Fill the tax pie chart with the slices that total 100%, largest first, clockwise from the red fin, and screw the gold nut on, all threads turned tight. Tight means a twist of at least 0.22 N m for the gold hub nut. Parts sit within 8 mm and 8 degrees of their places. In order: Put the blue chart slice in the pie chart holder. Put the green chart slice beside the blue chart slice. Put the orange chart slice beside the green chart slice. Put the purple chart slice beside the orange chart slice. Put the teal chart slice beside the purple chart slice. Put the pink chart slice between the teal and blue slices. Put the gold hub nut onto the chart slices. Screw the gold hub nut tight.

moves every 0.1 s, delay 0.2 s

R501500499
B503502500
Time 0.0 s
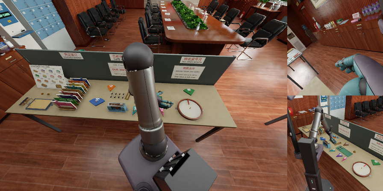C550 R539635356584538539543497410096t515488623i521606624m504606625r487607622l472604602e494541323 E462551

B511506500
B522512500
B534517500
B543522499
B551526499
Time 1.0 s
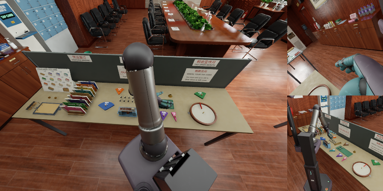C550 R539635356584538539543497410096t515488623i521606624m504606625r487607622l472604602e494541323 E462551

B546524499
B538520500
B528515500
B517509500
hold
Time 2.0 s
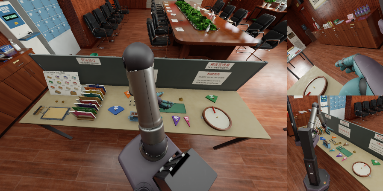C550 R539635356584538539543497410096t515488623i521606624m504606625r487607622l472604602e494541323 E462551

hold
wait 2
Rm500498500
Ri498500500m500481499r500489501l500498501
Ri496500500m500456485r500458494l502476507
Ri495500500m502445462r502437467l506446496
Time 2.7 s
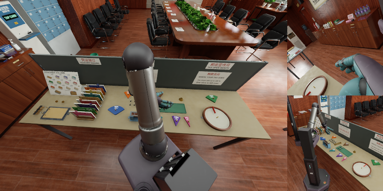C550 R539635356584538539543497410096t515488623i521606624m504605625r487606622l472604602e494541323 E462551

Rm502460457r503450448l507439468
Ri498500500m502483470l505462455
Rm501496487l501489465
Rm500499494l500500486
Rm500500495r500501495l501500495
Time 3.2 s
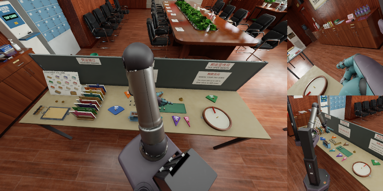C550 R539635356584538539543497410071t515488623i516605624m506544580r490539572l479537570e494541323 E462551

R500501499l501501497
R499504498501501502500r500500498l501500499
R496510497503501504500r500500499l500501499
R491517495505503508500
R486525493508504511500
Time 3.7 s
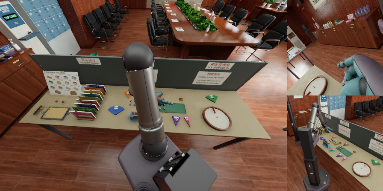C550 R539635356584539539543498410072t515488623i515606624m506544574r490540567l479538561e494541323 E462551

R480533491510506515500
R473540489512509518500
R466546486514512521500
R457551483516515523500
R449555481518519526500
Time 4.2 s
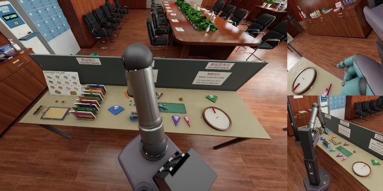C550 R531648353579548538535517408072t515488623i515606624m506544574r490540566l479539560e493542325 E462551

R439556479520524528500
R430555478520529529500
R421553478521535530500e493507508
R413549479520540530500e493508508
R406543481519545530500e493508508
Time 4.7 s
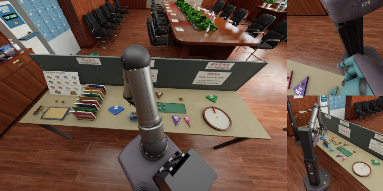C550 R507671345569566530494547412072t515488623i515606624m506544574r490540566l479539560e491545329 E462551

R402536484518550530500e495509510
R401528489516555529500e495509511
R402520495513560528500e496510512
R406513502511563527500
R413506509509566525500
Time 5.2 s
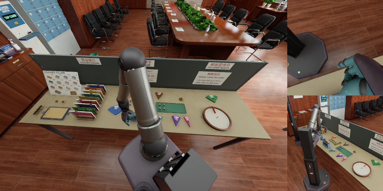C550 R468688337551585509426550454072t515488623i515606624m506544574r490540566l479539560e488549333 E462551

R424501515507567523500
R437497521505568522500
R451495525504569520500e497514514
R465494527503568518500e497514514
R480494527503567515500e495514512
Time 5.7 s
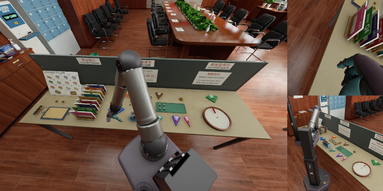C550 R433691341517598486412521541072t515488623i515606624m506544574r490540566l479539560e485554337 E462551

R494495525503565512500e494514511
R507495522503562510500e493514510
R517496517504559508500e493514509
R523496512506554507500e492514509
R527496508507550505500e491514508
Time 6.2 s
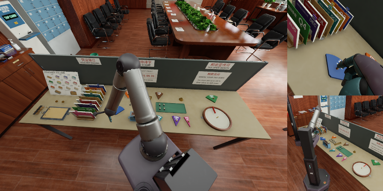C550 R426689352484598490478507597072t515488623i515606624m506544574r490540566l479539560e483559341 E462551

R529494505508546504500e491514507
R528493502509541504500e491513507
R527493500510536504500e491513507
R525492499510531503500e492513506
R522492498510526503500e493512505
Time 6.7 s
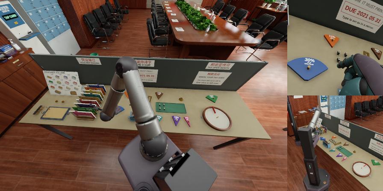C550 R436686356477596514544498590072t515488623i515606624m506544574r490540566l479539560e480565344 E462551

R519492498509522502500e494510504
R515493497508517502500e494509503
R512495498506513501500e495507503
R508496498504508501500e497505502
hold
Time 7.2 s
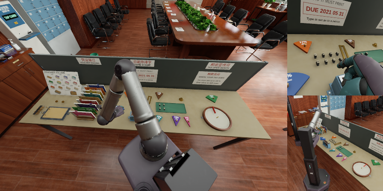C550 R444683356482593533572490569072t515488623i515606624m506544574r490540566l479539560e477568346 E462551

R502498499501502500500
hold
R501500500
hold
hold
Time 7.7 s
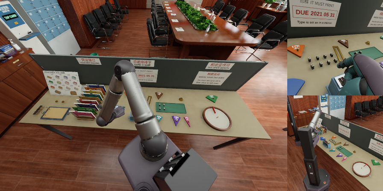C550 R445683356483592537576488564072t515488623i515606624m506544574r490540566l479539560e477569346 E462551

hold
hold
R502499499
hold
hold
R502499500
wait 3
R498503503t500506502i500494502
R494509507t500512501i500489501
R487519516i500488501
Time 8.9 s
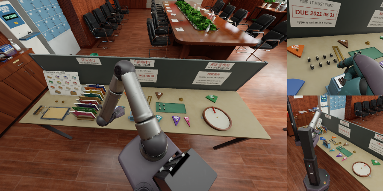C550 R446683356483592537576488564070t515489623i515604624m506544574r490540566l479539560e477569346 E462551

R480527523t500511500i500489500
R475535530t500511500i500488500
R471539534t500512500i500488500
R470542536t500512500i500489500
R469543537t500510500i500495500
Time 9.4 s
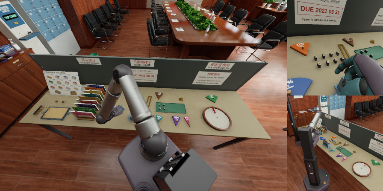C550 R437694366484592536576488564040t515508625i515583626m506544574r490540566l479539560e471580349 E462551

R470541535501499501500t500508500i500495500e484545507
R473537532t500502500i500496500
R479529525t500502500
R486520518t500506499i500492499m500500499r500500499l500500499
R492511510t500500499i500499500m500500501
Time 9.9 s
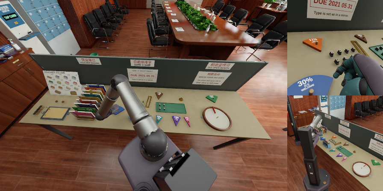C550 R425711379483591537576488564026t515518625i516575626m506544574r490540566l479539560e465597352 E462551

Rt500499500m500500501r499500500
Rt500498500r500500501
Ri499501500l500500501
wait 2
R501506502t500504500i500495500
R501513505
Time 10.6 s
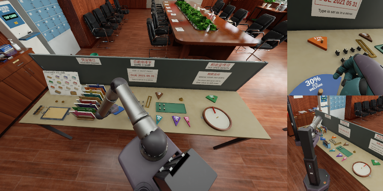C550 R423713382483591537575488565024t515520624i515574625m506544575r490540567l479539560e464600352 E462551

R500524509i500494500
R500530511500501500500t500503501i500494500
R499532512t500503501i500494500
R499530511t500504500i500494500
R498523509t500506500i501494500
